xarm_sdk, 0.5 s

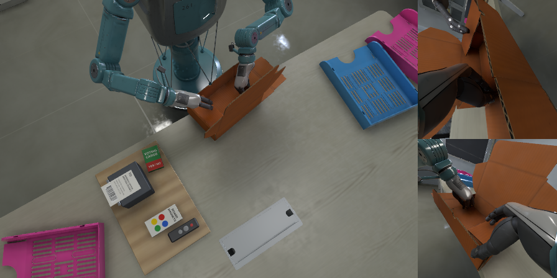R 486 -197 833, -10 43 -90, 80 57 18, 76, tips 15 2 125, 22 93 126, 4 93 126. L 532 8 768, 39 22 -89, -53 85 -2, 0, tips 13 -39 124, 19 -49 124, 3 -52 125. Base. Camera 902 -425 1744, -28 18 -94, 55 84 0
right.set_servo_cartesian([485.5, -197.1, 833.0, 168.4, -23.6, 130.4])
right.set_gripper_position(675)
right.move_thumb(15.3, 1.6, 125.1)
right.move_index(21.6, 93.0, 125.6)
right.move_middle(4.3, 92.7, 125.6)
left.set_servo_cartesian([532.2, 8.1, 768.3, -179.0, 26.6, -147.8])
left.set_gripper_position(0)
left.move_thumb(12.6, -38.5, 124.1)
left.move_index(19.3, -49.0, 124.1)
left.move_middle(3.1, -52.3, 125.1)
base.move(0.0, 0.0, 0.0)

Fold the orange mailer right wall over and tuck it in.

right.set_servo_cartesian([493.2, -189.8, 840.3, 187.1, -16.6, 116.6])
right.set_gripper_position(674)
right.move_thumb(14.2, 1.7, 124.1)
right.move_middle(4.2, 92.8, 124.6)
left.set_servo_cartesian([532.2, 9.6, 758.4, -180.0, 26.1, -148.3])
left.move_thumb(18.9, -69.0, 109.8)
left.move_index(19.8, -33.8, 116.1)
left.move_middle(4.6, -41.7, 119.5)
